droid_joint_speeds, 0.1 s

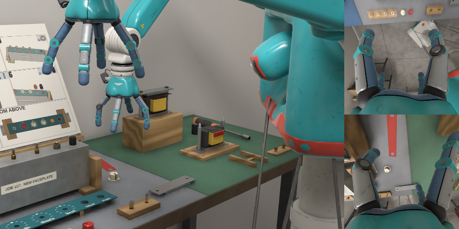R joints 99 57 -124 101 -76 47 57, 450 -288 971, -1 0 -100, -100 9 1, 111, tips 0 -62 124, 96 0 109, 0 62 124, -96 0 109. L joints 92 54 -68 103 -77 96 -21, 436 175 1190, 0 0 -100, 0 -100 0, 126, tips 0 73 123, 73 0 123, 0 -73 123, -73 0 123. Torso joints 562. Base. Camera 288 948 1324, 3 -97 -25, -100 -4 3

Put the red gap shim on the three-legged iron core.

[-0.15, -0.05, 0.07, -0.21, 0.04, 0.03, -0.51, 0.18, 0.000, -0.017, -0.007, 0.009, 0.000, -0.018, 0.000, 0.033, -0.016, -0.010, 0.000, -0.023, 0.00, 0.00, 0.00, -0.01, 0.00, 0.00, -0.01, 0.00, 0.000, 0.000, 0.000, 0.000, 0.000, 0.000, 0.000, 0.000, 0.000, 0.000, 0.000, 0.000, 0.000, 0.000, 0.000, 0.00]
